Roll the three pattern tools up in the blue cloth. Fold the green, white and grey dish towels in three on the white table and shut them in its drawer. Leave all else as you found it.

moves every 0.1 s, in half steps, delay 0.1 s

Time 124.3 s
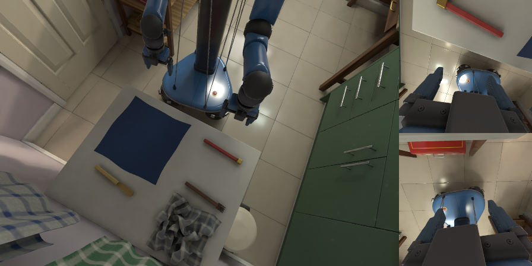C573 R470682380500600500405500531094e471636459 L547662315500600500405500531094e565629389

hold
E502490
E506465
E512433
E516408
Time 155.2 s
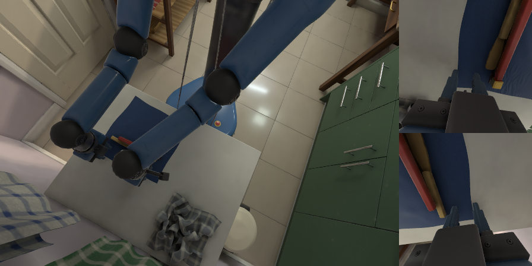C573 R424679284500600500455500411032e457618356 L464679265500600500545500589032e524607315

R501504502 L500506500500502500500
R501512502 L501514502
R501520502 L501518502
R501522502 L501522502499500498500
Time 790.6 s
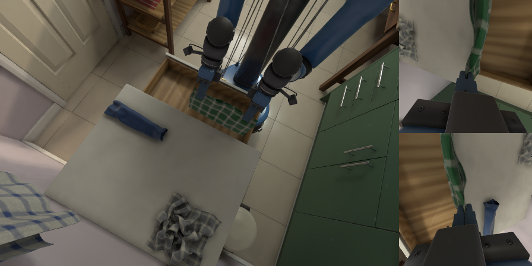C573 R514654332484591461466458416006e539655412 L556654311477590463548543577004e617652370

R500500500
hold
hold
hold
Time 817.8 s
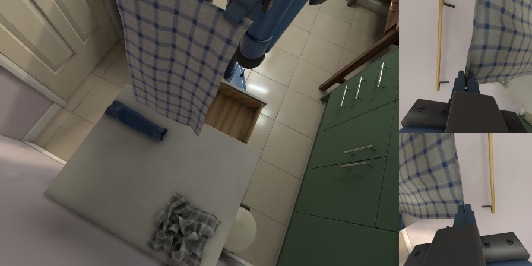C573 R475558336477527407493404474003e485623392 L520558313438527426517596520009e552623357

B500555500
B500552500
B500547500
B500540500
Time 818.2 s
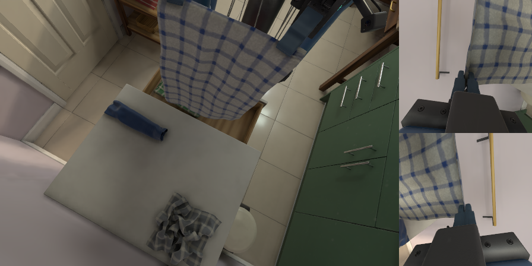C573 R497559323477528407493404473003e508623380 L541559301438527427518596521009e575623345

B500531500
B500521500
B500510500
hold
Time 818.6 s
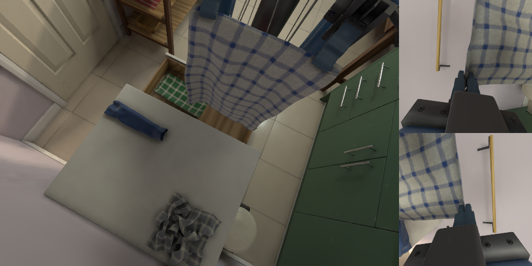C573 R508559317477528407493404473003e521623374 L553559295438527427517596521009e588623339

hold
hold
hold
hold
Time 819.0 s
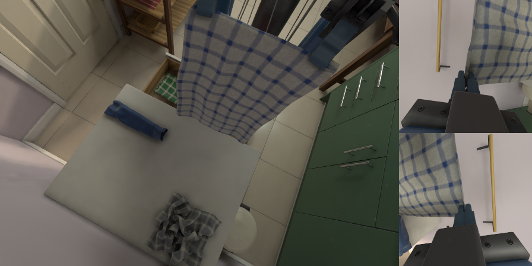C573 R507559319477528407493404473003e521623373 L551559296438527427518596521009e588623339

hold
hold
hold
hold
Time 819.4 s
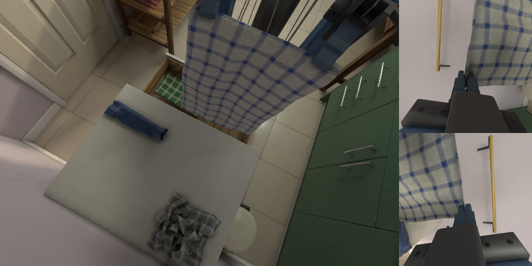C573 R508559318477528407493404473003e521623373 L552559296438527427518596521009e588623339

hold
hold
hold
hold
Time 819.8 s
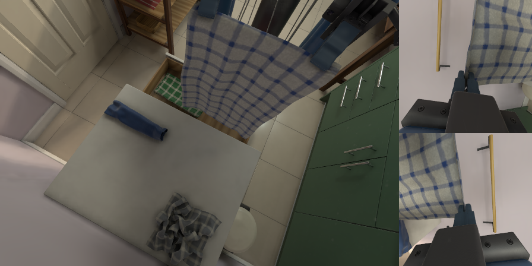C573 R507559318477528407493404473003e521623373 L552559296438527427518596521009e588623339

hold
hold
hold
hold
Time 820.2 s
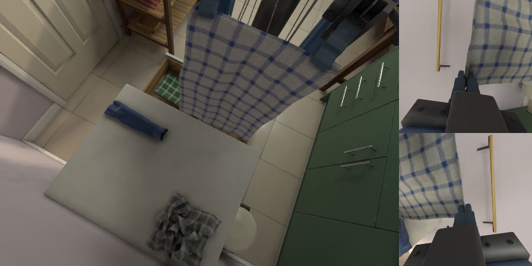C573 R507559318477528407493404473003e521623373 L552559296438527427518596521009e588623339

hold
hold
hold
hold
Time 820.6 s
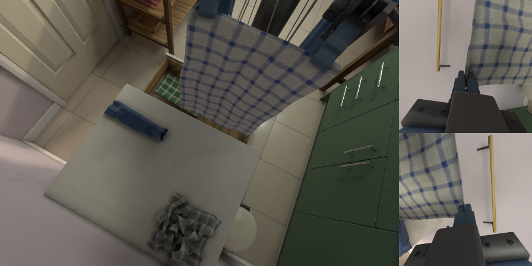C573 R507559318477528407493404473003e521623373 L552559296438527427518596521009e588623339

hold
hold
hold
hold
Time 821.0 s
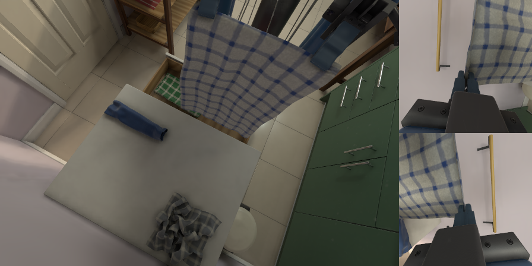C573 R507559318477528407493404473003e521623373 L552559296438527427518596521009e588623339

hold
hold
hold
hold
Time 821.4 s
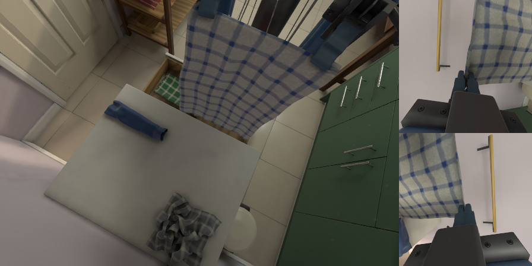C573 R507559318477528407493404473003e521623373 L552559296438527427518596521009e588623339

hold
hold
hold
hold
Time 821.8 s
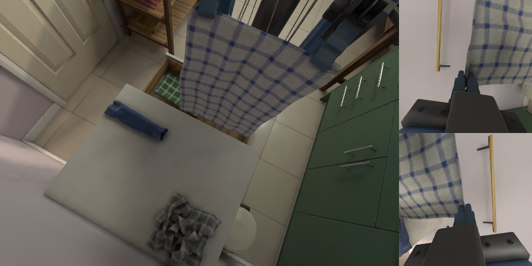C573 R507559318477528407493404473003e521623373 L552559296438527427518596521009e588623339

hold
hold
hold
hold
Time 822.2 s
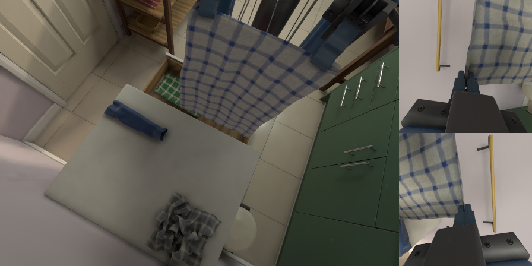C573 R507559318477528407493404473003e521623373 L552559296438527427518596521009e588623339

hold
hold
hold
hold
